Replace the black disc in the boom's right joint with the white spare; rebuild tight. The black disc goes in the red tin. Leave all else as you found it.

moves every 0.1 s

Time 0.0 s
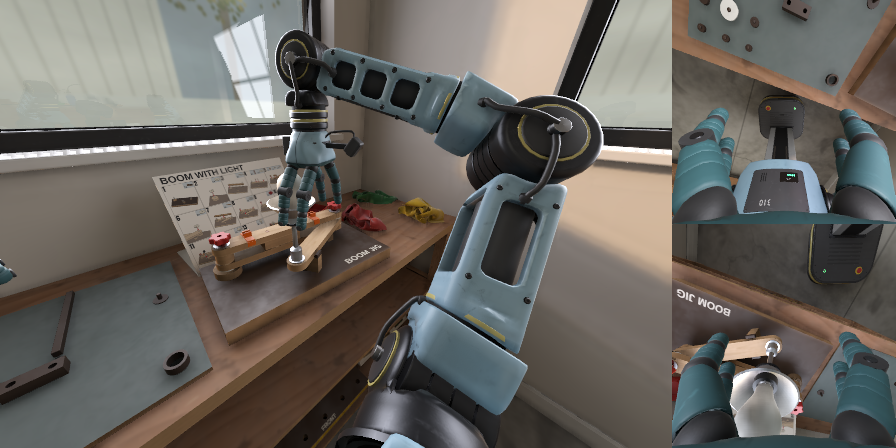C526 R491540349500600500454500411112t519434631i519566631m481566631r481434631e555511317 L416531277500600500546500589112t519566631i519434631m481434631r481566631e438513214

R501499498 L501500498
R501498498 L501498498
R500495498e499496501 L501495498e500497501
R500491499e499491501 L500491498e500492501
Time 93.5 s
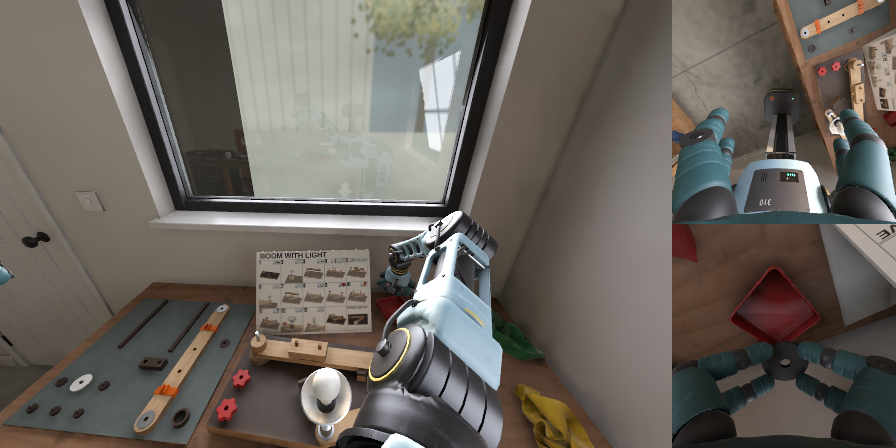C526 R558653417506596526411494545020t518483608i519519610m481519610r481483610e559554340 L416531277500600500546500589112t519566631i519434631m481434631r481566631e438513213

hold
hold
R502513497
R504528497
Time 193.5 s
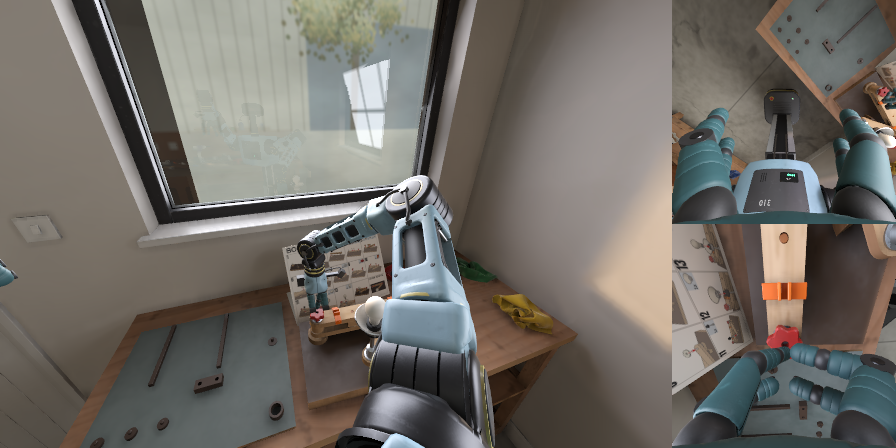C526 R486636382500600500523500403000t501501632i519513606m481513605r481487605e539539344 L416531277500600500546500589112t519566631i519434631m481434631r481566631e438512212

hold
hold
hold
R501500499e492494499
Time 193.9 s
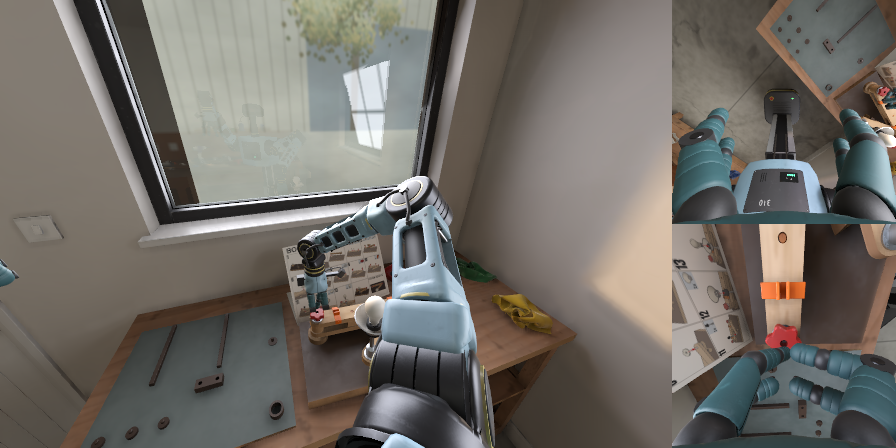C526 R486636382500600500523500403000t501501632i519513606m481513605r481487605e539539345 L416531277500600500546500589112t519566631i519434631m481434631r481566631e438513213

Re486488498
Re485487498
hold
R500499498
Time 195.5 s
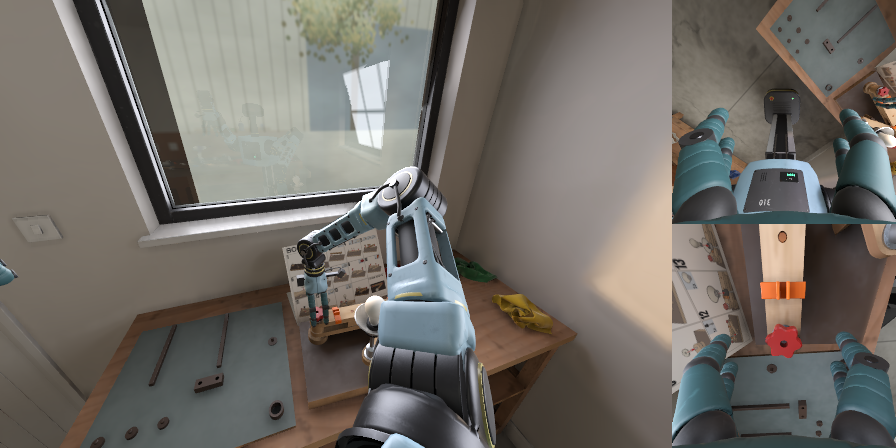C526 R486636382500600500523500403112t518435631i519564632m481564632r481436632e535535344 L416531277500600500546500589112t519566631i519434631m481434631r481566631e438513213

Rt501503500i500496500m500496500r500504500
R501500499500501500500t500505500i500495500m500496500r500505500
R501502499500502500500m500496500
R501503498500503500500t500504499i500496499m500497499r500504499
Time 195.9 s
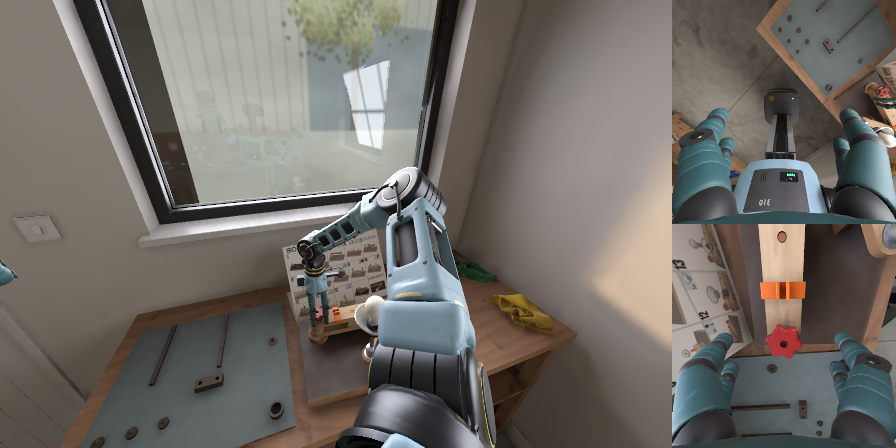C526 R486636382500600500523500403106t519439631i519561632m481561632r481439632e535535344 L416531277500600500546500589112t519566631i519434631m481434631r481566631e438513213

R501503498500504500500t500504500i500496500m500496500r500504500
R501502498500504500500t500505500i500496500m500496500r500504500
R501502499500504500500t500505500i500495500m500496500r500505500
R501503499500504500500t500505500i500495500m500496500
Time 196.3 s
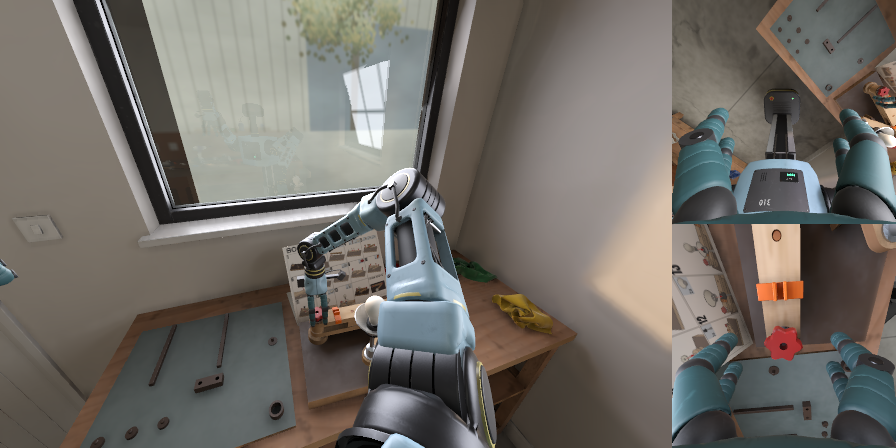C526 R486638382500600500518500402095t518445631i519556631m481557631r481444631e535536345 L416531277500600500546500589112t519566631i519434631m481434631r481566631e438513213

R501503499500505500500t500505500i500495500m500496500r500504500
R501503498500505500500t500505500i500495500m500496500r500504500
R500503498500504500500t500505500i500495500m500496500r500504500
R500503498500504500500t500505500i500495500m500496500r500505500
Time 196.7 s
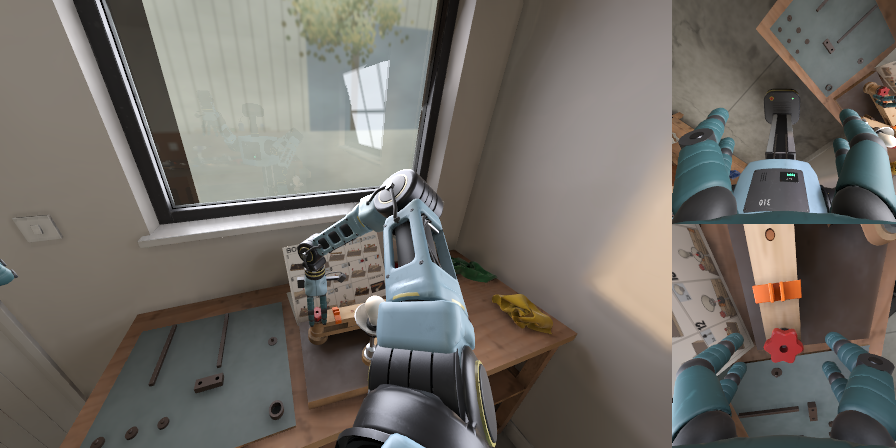C526 R486639382500600500513500401083t518451631i519550631m481552631r481449631e534536345 L416531277500600500546500589112t519566631i519434631m481434631r481566631e438513213

R501503499500504500500t500505500i500495500m500496500r500505500
R501503499500504501500t500505500i500495500m500496500r500505500
R501503498t500505500i500495500m500496500r500505500
R501502498t500505500i500495500m500496500r500505500
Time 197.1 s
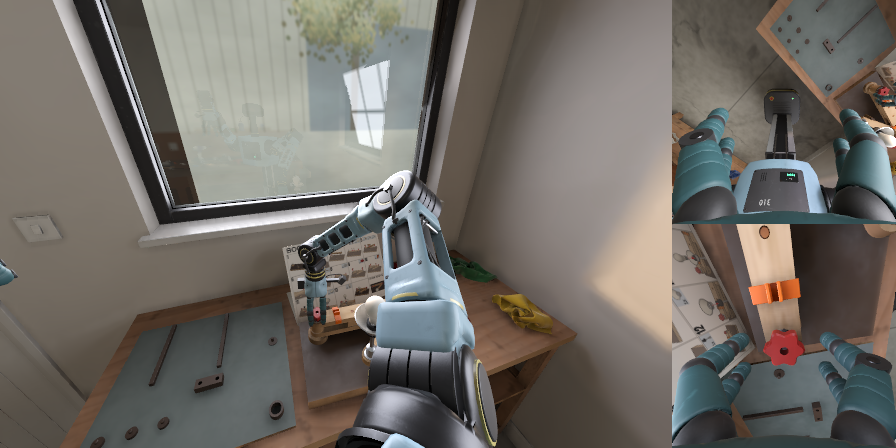C526 R486641382500600499509499400072t518457631i519545631m481548631r481454631e534537345 L416531277500600500546500589112t519566631i519434631m481434631r481566631e438513213

R501502498t500505500i500495500m500496500r500505500
R500502498t500505500i500495500m500496500r500505500
R500502498t500505500i500495500m500496500r500505500
R500502499t500505500i500495500m500496500r500505500
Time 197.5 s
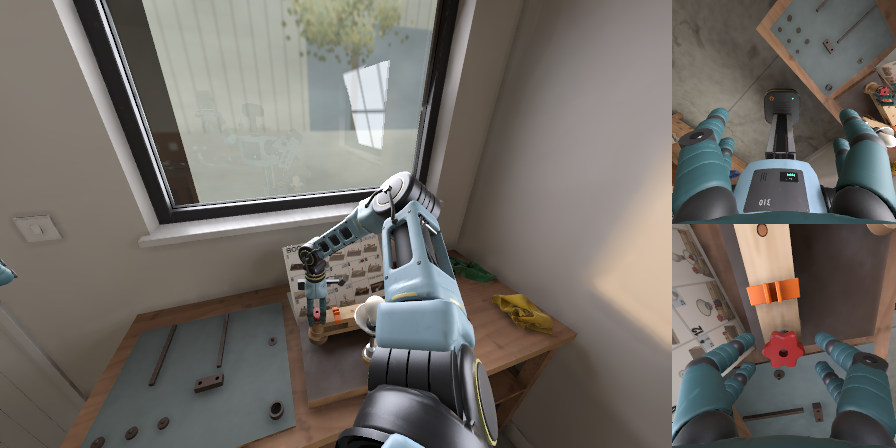C526 R486642382500600499508499400061t518463631i519540631m481544631r481460631e533538346 L416531277500600500546500589112t519566631i519434631m481434631r481566631e438513213

R501502499t500505500i500495500m500496500r500505500
R501502499t500505500i500495500m500496500r500505500
R501502498t500505500i500495500m500496500r500505500
R501502498t500505500i500495500m500495500r500505500
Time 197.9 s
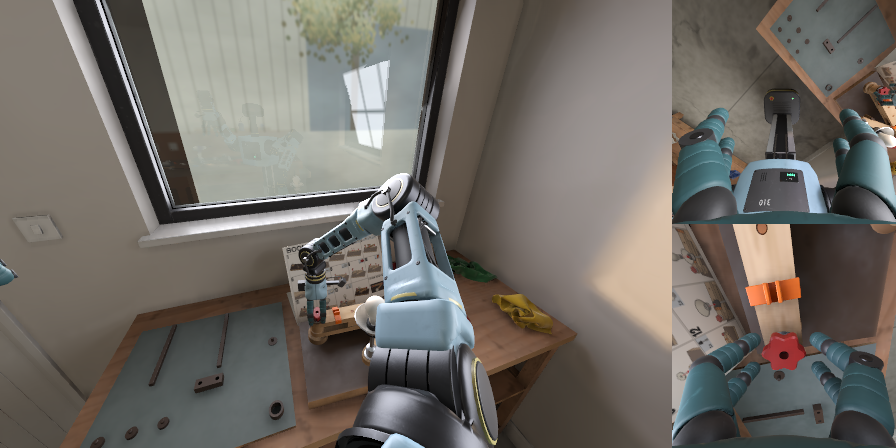C526 R486643382500600499508499400049t518469631i519534631m481539631r481465631e533538346 L416531277500600500546500589112t519566631i519434631m481434631r481566631e438513213

R501502498t500505500i500495500m500495500r500505500
R501502499t500505500i500495500m500495500r500505500
R501502499t500505500i500495500m500495500r500505500
Rt500505500i500495500m500495500r500505500
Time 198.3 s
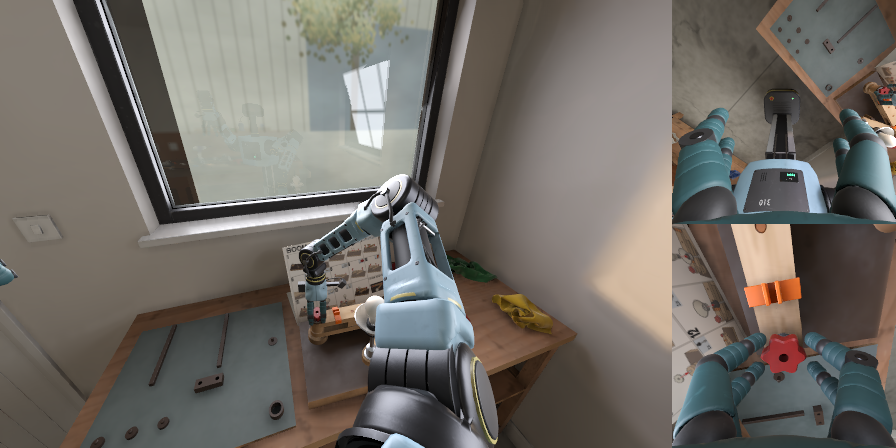C526 R486644382500600499508499400038t519475631i519529631m481534631r481470631e533539346 L416531277500600500546500589112t519566631i519434631m481434631r481566631e438513213

Rt500505500i500495500m500495500r500505500
Rt500505500i500495500m500495500r500506500
Rt500501500i500494500m500495500r500506500
Ri500495500m500494500r500506500
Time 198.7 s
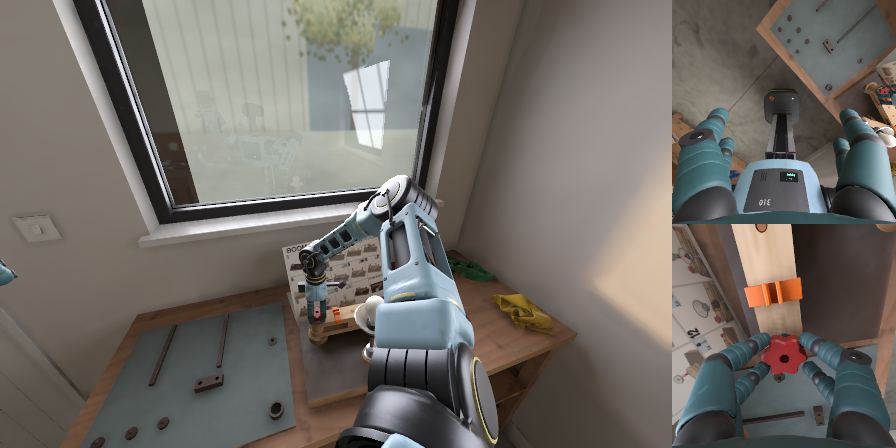C526 R486644382500600499508499400028t518479631i519523631m481529631r481476631e533539346 L416531277500600500546500589112t519566631i519434631m481434631r481566631e438513213

Rt500499500i500499500m500494500r500506500
Rm500494500r500501500
R500499498m500494500
Rm500494499
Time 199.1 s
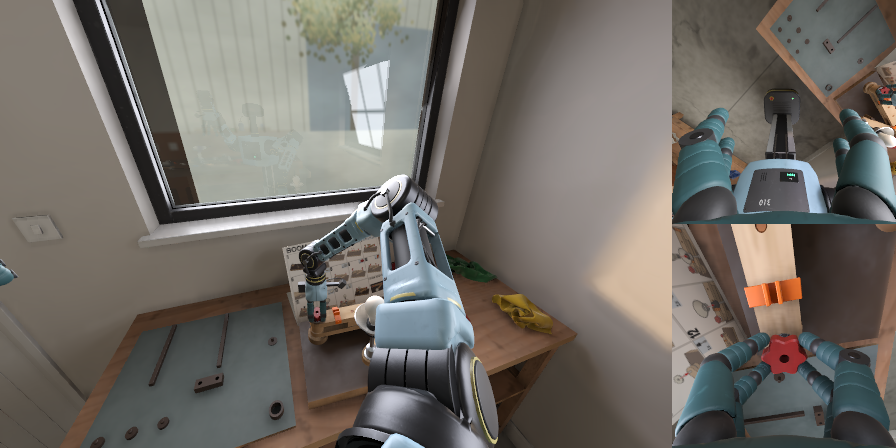C526 R486644382500600499508499400029t519478631i519523632m481522632r481477632e533539346 L416531277500600500546500589112t519566631i519434631m481434631r481566631e438513213

Rt500506498i500492497m500492497r500509497
Rt500518493i500473489m500475489r500528488
R500499499500502500500t500529486i500460477m500461477r500542475
R500498498500509500500t500531483i500456471m500456471r500546469
R501498498501519499500t500530484
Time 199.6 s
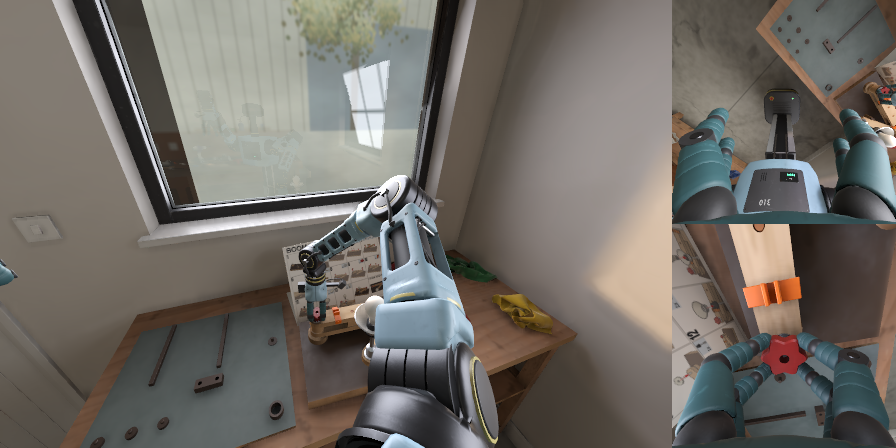C526 R486644382500600499505499400023t519481630i519520631m481520631r481480631e533539346 L416531277500600500546500589112t519566631i519434631m481434631r481566631e438513213

R501498498501534499500r500544470
R500498498501546499500t500529485
R500498498500555500500
R501498498500558500500
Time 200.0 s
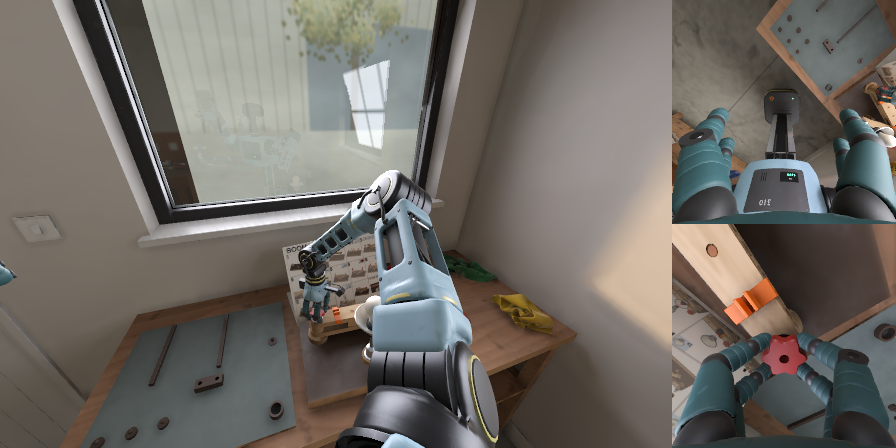C526 R486644382500600500459500409023t519481630i519520631m481520631r481480631e529536345 L416531277500600500546500589112t519566631i519434631m481434631r481566631e438513213

R501498498500559500500
R501497498500559499500
R500497499500559499500
R500497499500559499500
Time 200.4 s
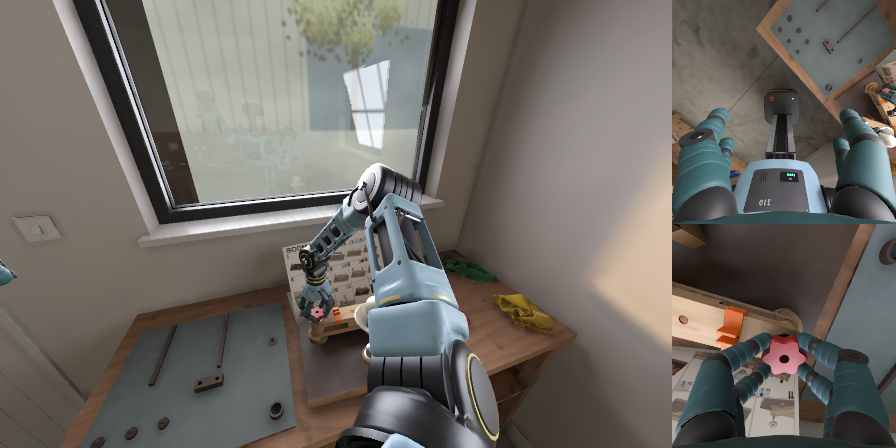C526 R486644381499600499410499455023t519481630i519520631m481520631r481480631e523533344 L416531277500600500546500589112t519566631i519434631m481434631r481566631e438513213

R500497499500559499500
R501497499500559499500
R501497499500560499500
R501497499500559499500
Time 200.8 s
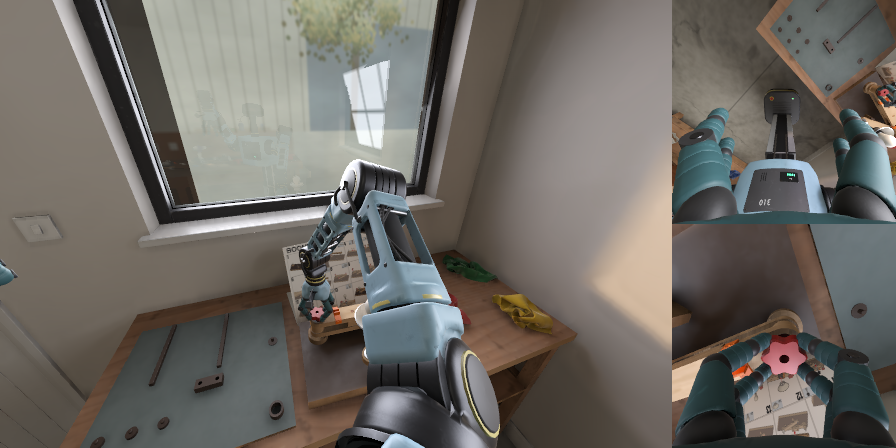C526 R486644382500600500403500523023t519481630i519520631m481520631r481481631e516530342 L416531277500600500546500589112t519566631i519434631m481434631r481566631e438513213

R501497499500551499500
R501497499500540500500
R501497499500526500500
hold
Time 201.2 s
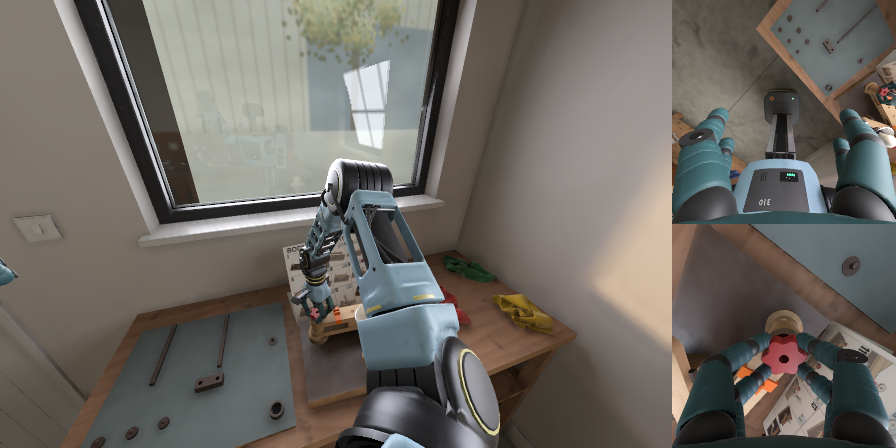C526 R486644382500600500425500566023t519480630i519519630m481520631r481481631e511529340 L416531277500600500546500589112t519566631i519434631m481434631r481566631e438513213

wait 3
R502498499t499525489i500465480m500463479r500537479
Rt500510497i500485495m500484495r500516495
Rt500499500i500501500m500501500r500499500
R502495499t500497500i500503500m500503500r500497500
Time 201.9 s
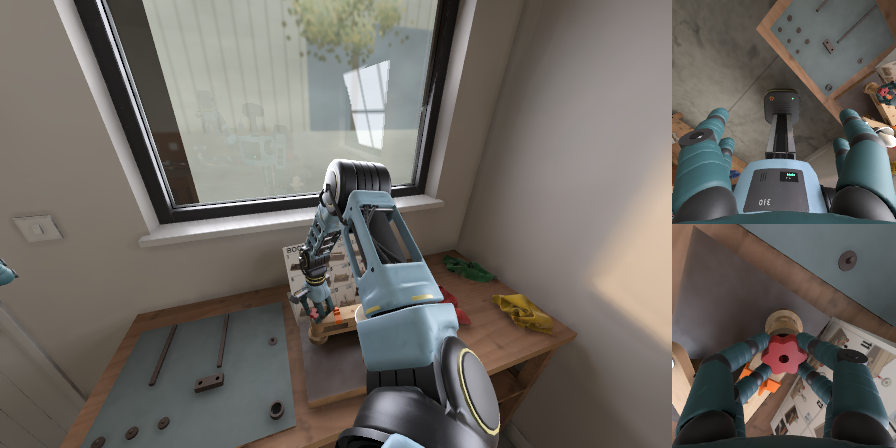C526 R486644382500600500428500569026t519478631i519520631m481522631r481480631e510529340 L416531277500600500546500589112t519566631i519434631m481434631r481566631e438513213

R502485499t500496500i500505500m500504500r500495500
R503475499500498500500t500485500i500517500m500515500r500483500
R504474500500486500500t500482500i500520500m500518500r500482500
R507480501500472500500t500487500i500515500m500514500
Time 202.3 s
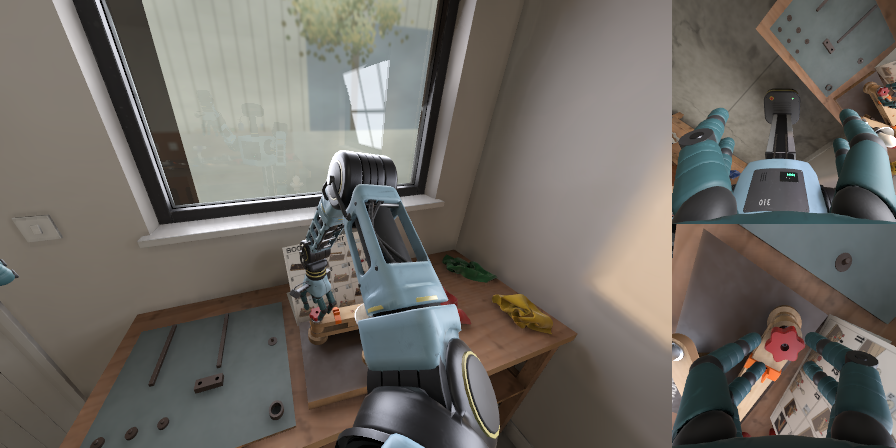C526 R487638382500600500425500567052t519465631i519533631m481534632r481467632e512524338 L416531277500600500546500589112t519566631i519434631m481434631r481566631e438513213

R510488503500459500500i500507499m500506499
R512494504500452500500i500502500
R513497505500448500500
R513497505500447500500
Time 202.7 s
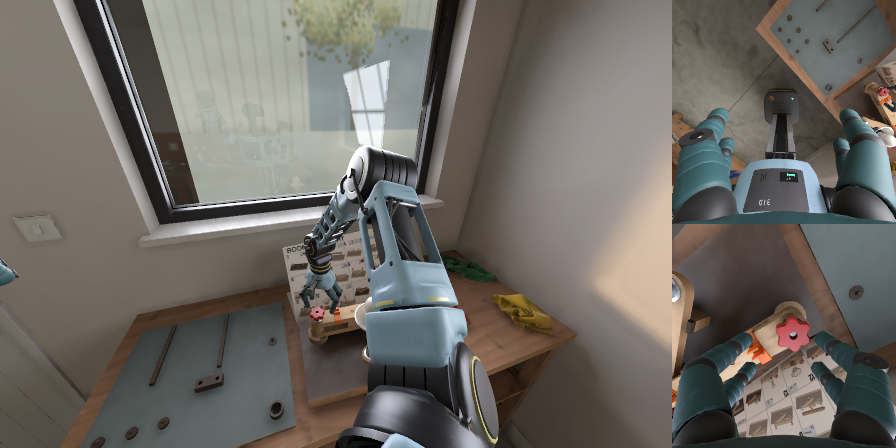C526 R490635384499600500402500521064t519460631i519540631m481540631r481460631e521525340 L416531277500600500546500589112t519566631i519434631m481434631r481566631e438513213

R513497504500447500500
R513497504500447500500
R513498504500447500500
R514499504501447500500
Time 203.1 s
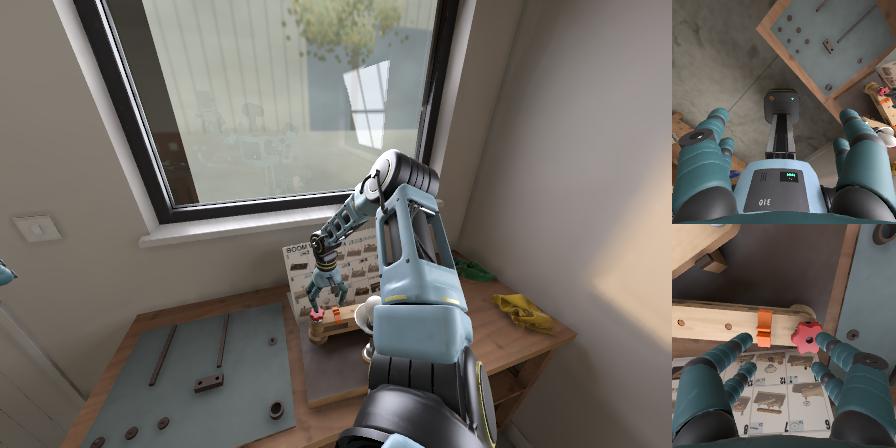C526 R495635386499600499408499460065t519460631i519541631m481540631r481460631e530527341 L416531277500600500546500589112t519566631i519434631m481434631r481566631e438513213

R515499504501447500500
R516499504501448500500
R523498505500452499500
R532498507500457500500
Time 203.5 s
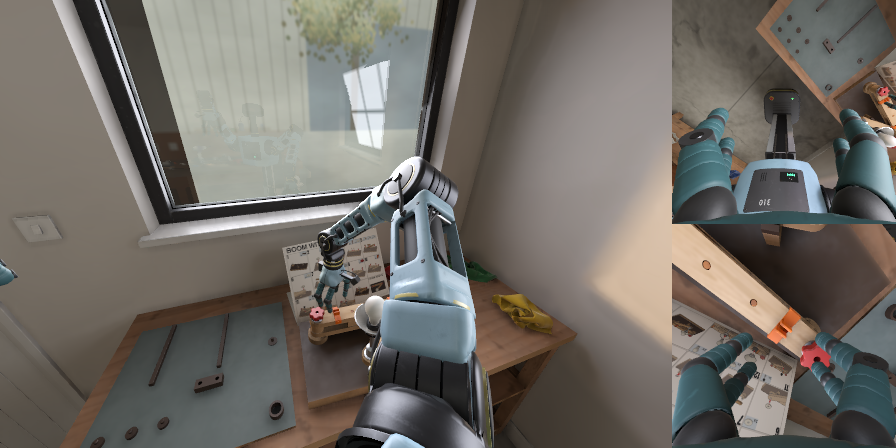C526 R500635388499600500448500415065t519460631i519541631m481540631r481460631e538531341 L416531277500600500546500589112t519566631i519434631m481434631r481566631e438513213

R548499510500465500500
R562500513500471500500
R572501514500475499500
R576501514500476499500
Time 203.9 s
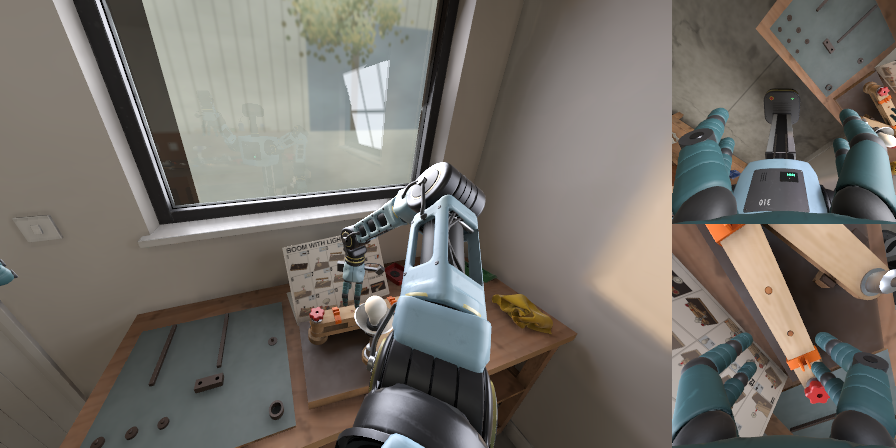C526 R518635392499600499483499401065t519460631i519541631m481540631r481460631e548532339 L416531277500600500546500589112t519566631i519434631m481434631r481566631e438513213

R577501514501476499500
R577501514501477500500
R577501514501477499500
R577501514500477499500
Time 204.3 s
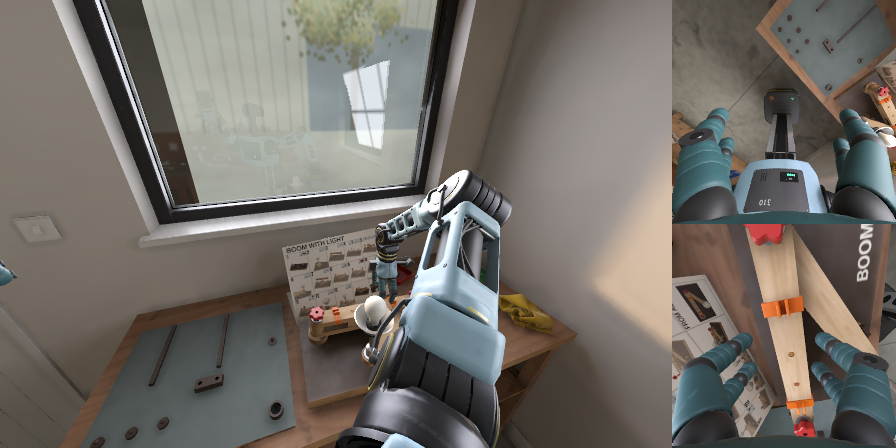C526 R544635398499600500511500401065t519460631i519541631m481540631r481460631e557535336 L416531277500600500546500589112t519566631i519434631m481434631r481566631e438513213

R575501513500477499500
R570501512501479499500
R556500510501483499500
R541499507501488499500
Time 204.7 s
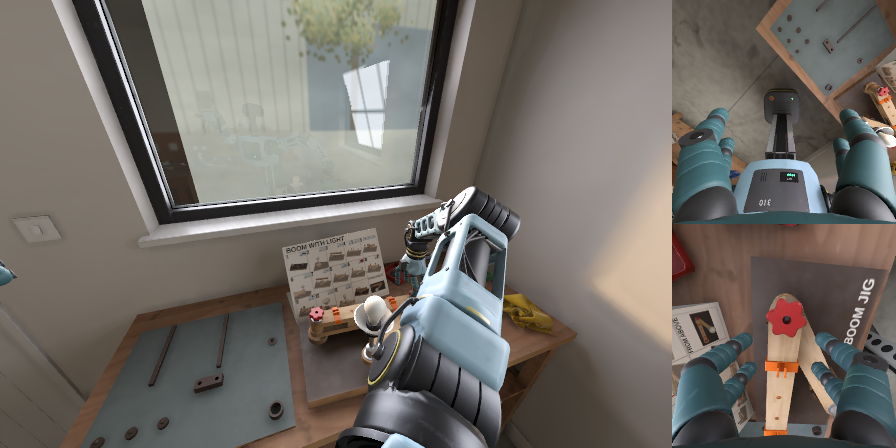C526 R567636402499600499535500406065t519460631i519541631m481540631r481460631e561542336 L416531277500600500546500589112t519566631i519434631m481434631r481566631e437513213

R523498504501493499500
R511499501
hold
hold
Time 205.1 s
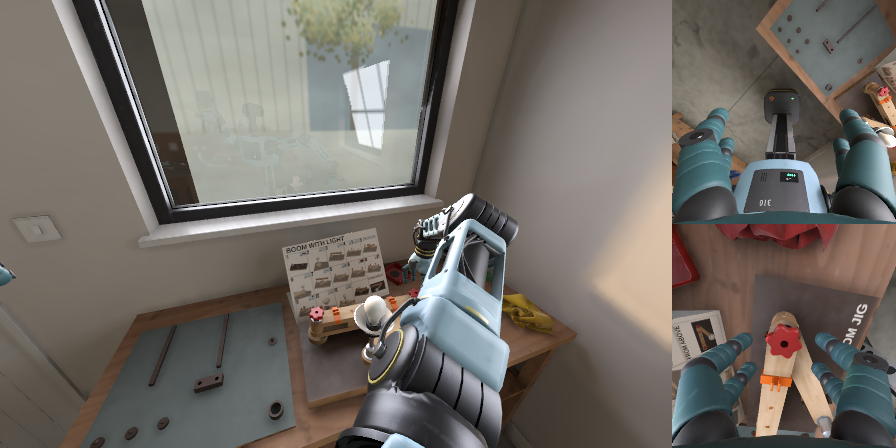C526 R573636403500600500540500409065t519460631i519541631m481540631r481460631e562544337 L416531277500600500546500589112t519566631i519434631m481434631r481566631e438513213

R501499498500500500500
hold
hold
hold
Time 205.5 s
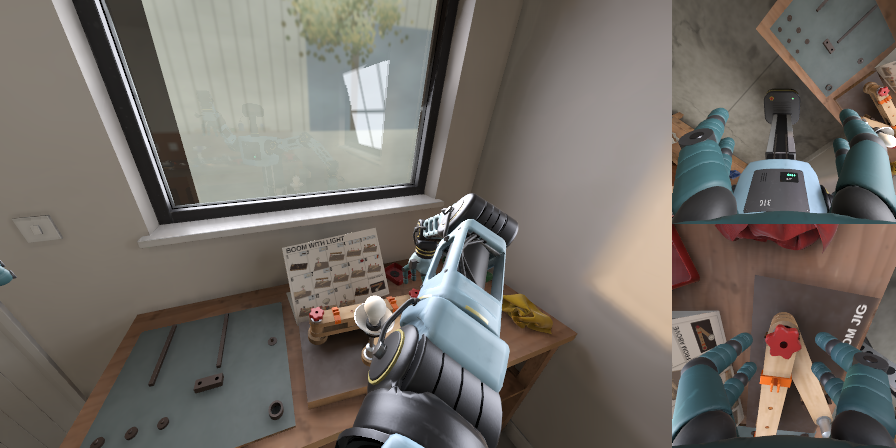C526 R573636403500600500540500409065t519460631i519541631m481540631r481460631e562545337 L416531277500600500546500589112t519566631i519434631m481434631r481566631e437513213

R500501499500508500500t500505500i500495500m500495500r500505500
R500504499500515500500
R500508499500519500500t500505500i500495500m500495500r500505500
R500511498500518500500t500505500i500495500m500495500r500505500
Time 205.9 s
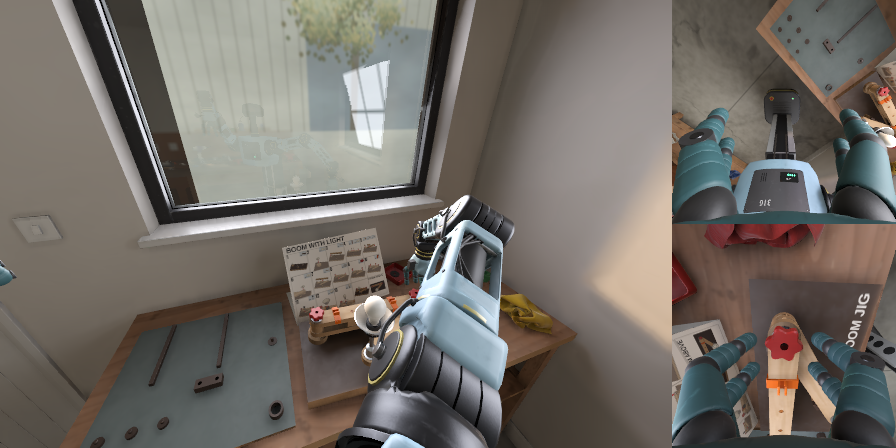C526 R573638404500600499526499403055t519465631i519536631m481535631r481464631e561545337 L416531277500600500546500589112t519566631i519434631m481434631r481566631e438513213

R500512498500514500500t500505500i500495500m500495500r500505500
R500513498501510499500t500505500i500495500m500495500r500505500
R500512499501506500500t500505500i500495500m500495500r500505500
R500510498t500505500i500495500m500495500r500505500
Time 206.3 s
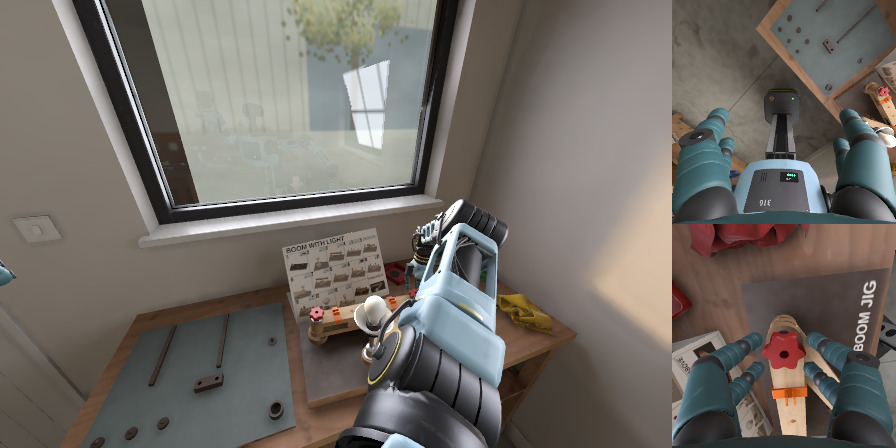C526 R573643403500600500514500401043t519471631i519531631m481530631r481470631e560548338 L416531277500600500546500589112t519566631i519434631m481434631r481566631e438513213

R500506499t500505500i500495500m500496500r500505500
Rt500505500i500495500m500496500r500505500
Rt500504500i500495500m500496500r500505500
R501499498t500504500i500495500m500496500r500505500
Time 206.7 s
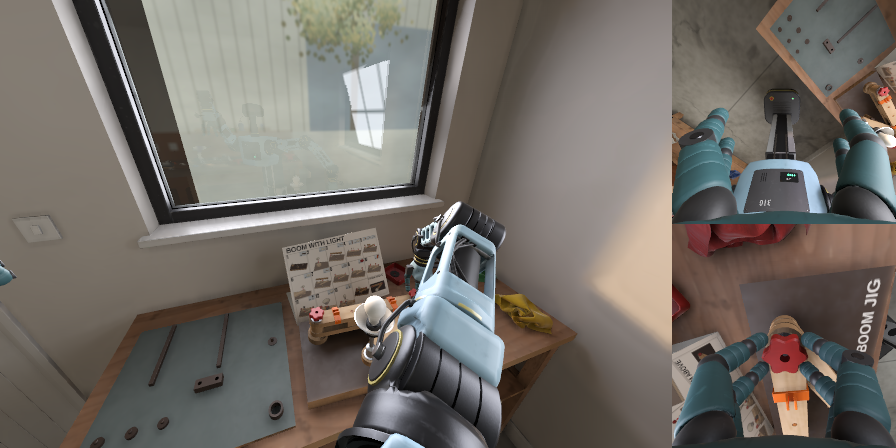C526 R573644404500600500514500401032t519477631i519525631m481525631r481475631e560549339 L416531277500600500546500589112t519566631i519434631m481434631r481566631e438513213

Rt500504500i500494500m500496500r500506500
Rt500504500i500494500m500496500r500506500
Rt500499500i500499500m500496500r500506500
Rt500505498i500490497m500492498r500509497
Rt500518493i500472488m500474490r500527488
Rt500528486i500458475m500460477r500541474
Rt500530484i500455470m500457472r500544469
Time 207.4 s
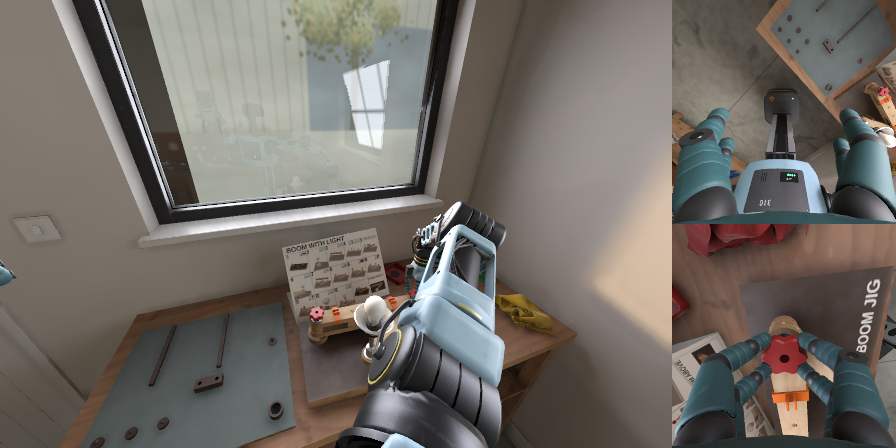C526 R573644403500600500514500401023t519481630i519521631m481521631r481481631e560549339 L416531277500600500546500589112t519566631i519434631m481434631r481566631e438513213

R500499498500502500500r500544470
R500498498500510499500
R500498498500521499500t499528485
R500498498500536500500
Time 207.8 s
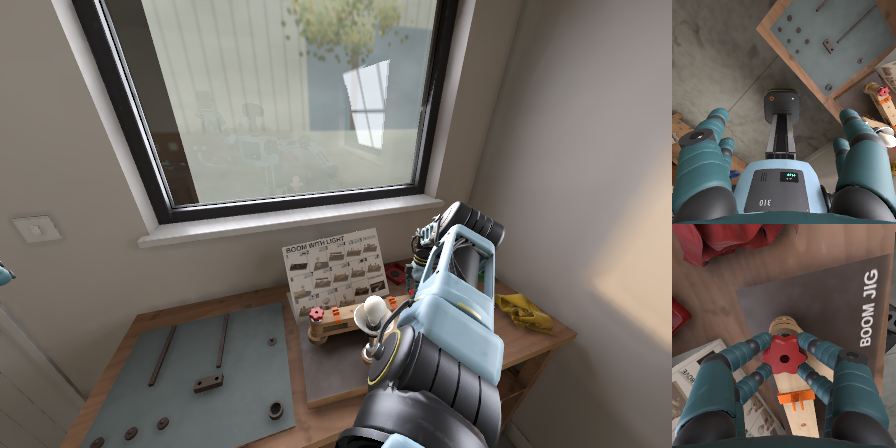C526 R573644403500600499499499400023t519481630i519520631m481521631r481481631e559549339 L416531277500600500546500589112t519566631i519434631m481434631r481566631e437513213

R500498498500548500500
R500498498501556500500
R500498498500559499500
R500498499500560499500
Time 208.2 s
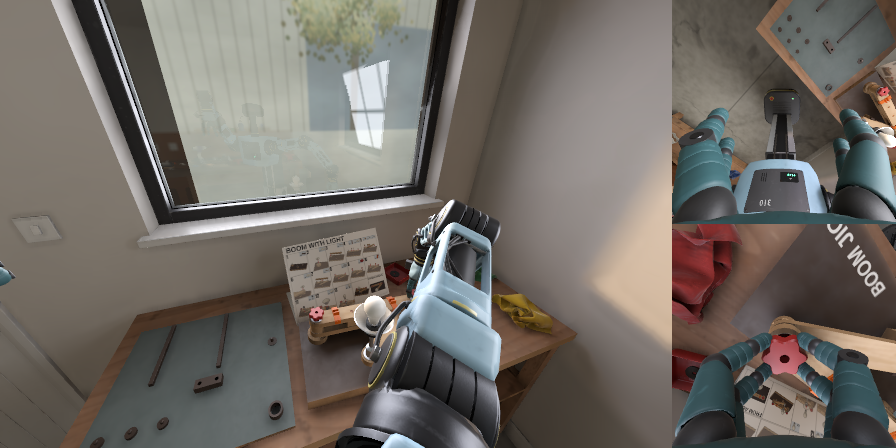C526 R573644403500600500440500420023t519481630i519520631m481521631r481481631e558548340 L416531277500600500546500589112t519566631i519434631m481434631r481566631e437513213

R500498499500560499500
R500498499500560499500
R500498499500561500500
R500498499500561500500
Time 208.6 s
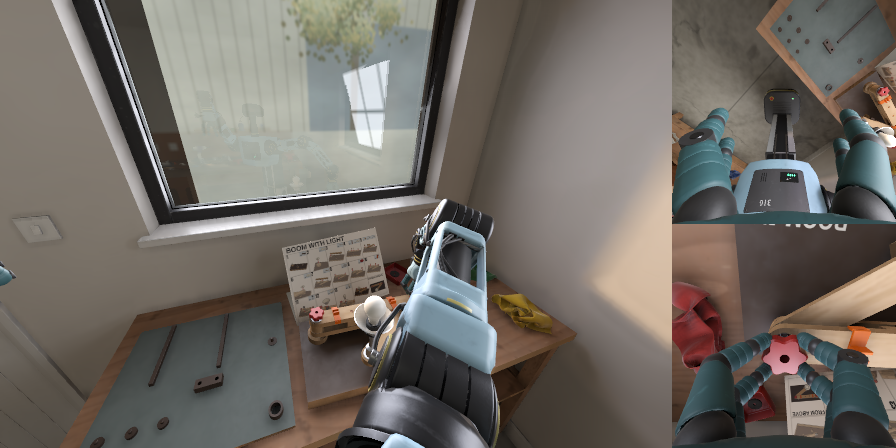C526 R573644403500600500402499478023t519481630i519520631m481521631r481481631e556548341 L416531277500600500546500589112t519566631i519434631m481434631r481566631e437513213

R500498499500561499500
R500498499500560499500
R500498499500559499500e498502502
R500498500500551500500
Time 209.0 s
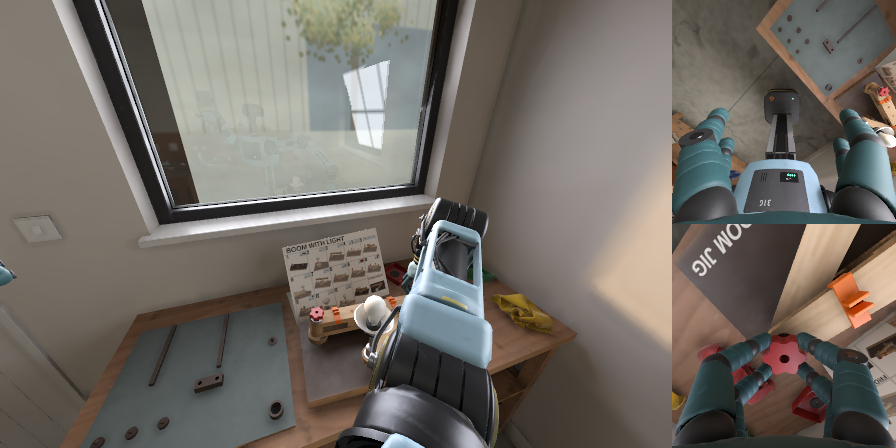C526 R573644403500600500411500545023t519480630i519520631m481521631r481481631e555547342 L416531277500600500546500589112t519566631i519434631m481434631r481566631e438513213

R500498500500540500500
R501498500500525500500
hold
hold
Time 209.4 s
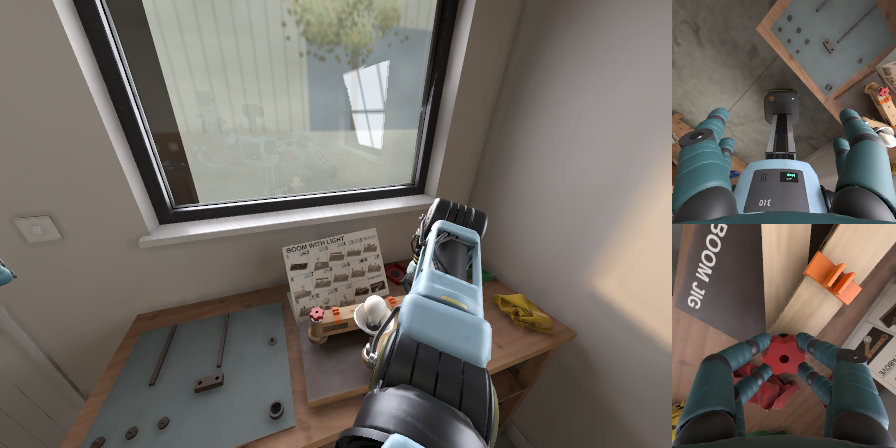C526 R573644403500600500427500568023t519480630i519519631m481521631r481481631e554547342 L416531277500600500546500589112t519566631i519434631m481434631r481566631e438513214

hold
Ri500458471m500457471
hold
Rt500516494i500476489m500475489r500525489
R501499500t500499500i500500501m500501500r500501500
Rt500498500i500502500m500502500r500498500
R501498499t500497500i500504500m500504500r500496500
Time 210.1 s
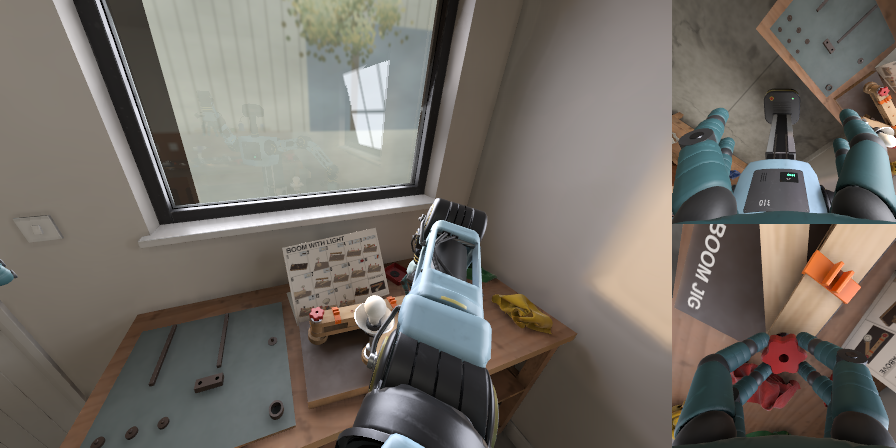C526 R573644404500600500427500568027t519477630i519521632m481523631r481479631e554547342 L416531277500600500546500589112t519566631i519434631m481434631r481566631e438513214

R501492499500501500500t500491500i500512499m500510500r500488499
R500482498t500482500i500519499m500516500r500481499
R501472493t499485501i500515500m500513500r500486500
R503465486t499493501i500508500m500507500
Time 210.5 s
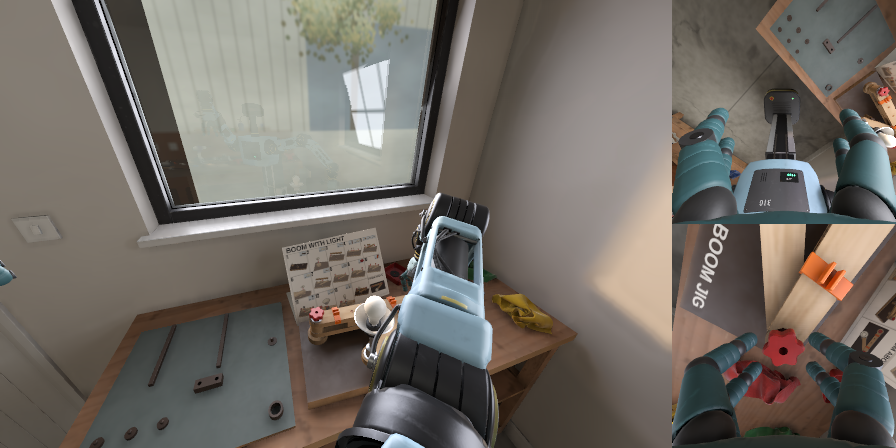C526 R573640403500600500428500569058t519462631i519536631m481535631r481464631e554543340 L416531277500600500546500589112t519566631i519434631m481434631r481566631e438513213

R506461476
R508459466m500501500
R509462463
R509469467
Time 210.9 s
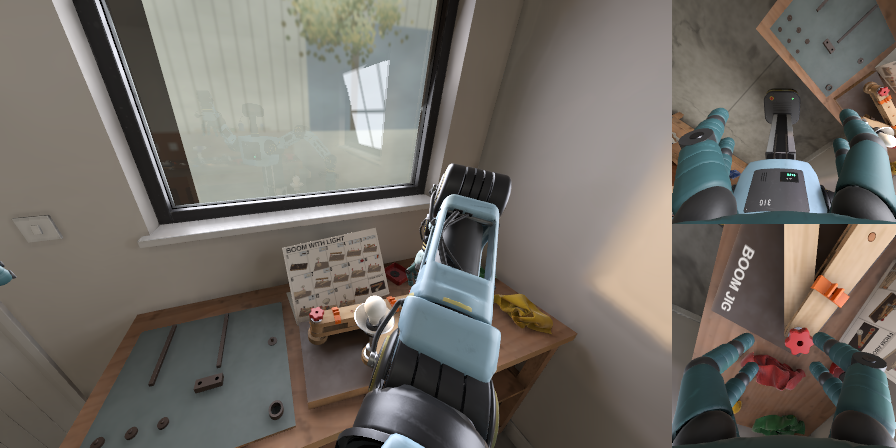C526 R575627394500600501428500569060t518461631i519538631m481538631r481462631e554528334 L416531277500600500546500589112t519566631i519434631m481434631r481566631e438513213

R506479476
R503488486
hold
hold
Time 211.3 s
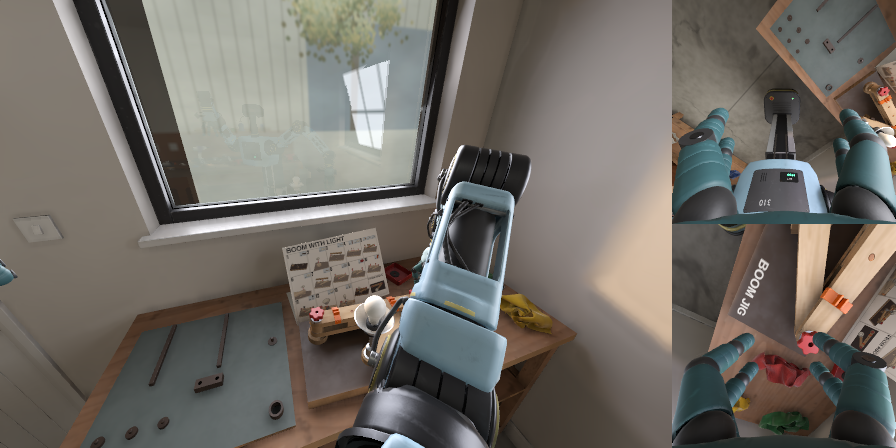C526 R577622389500600500428500569060t518461631i519538631m481538631r481462631e554522330 L416531277500600500546500589112t519566631i519434631m481434631r481566631e438513214

hold
R501499498
hold
hold
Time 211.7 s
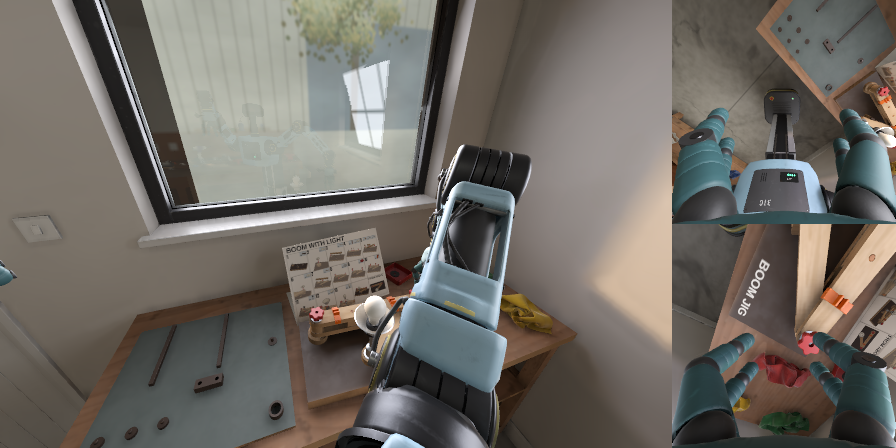C526 R577622389500600500428500569060t518461631i519538631m481538631r481462631e554522330 L416531277500600500546500589112t519566631i519434631m481434631r481566631e438513213

hold
hold
hold
hold
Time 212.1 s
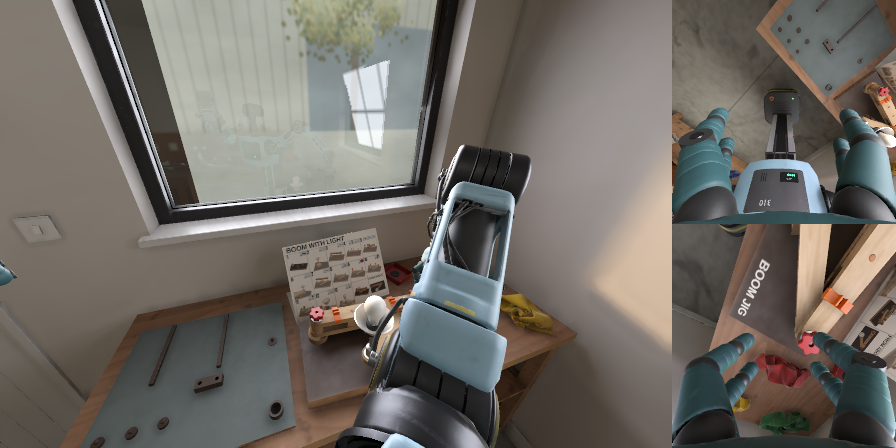C526 R577622389500600500428500569060t518461631i519538631m481538631r481462631e554522330 L416531277500600500546500589112t519566631i519434631m481434631r481566631e438513213

hold
hold
hold
hold
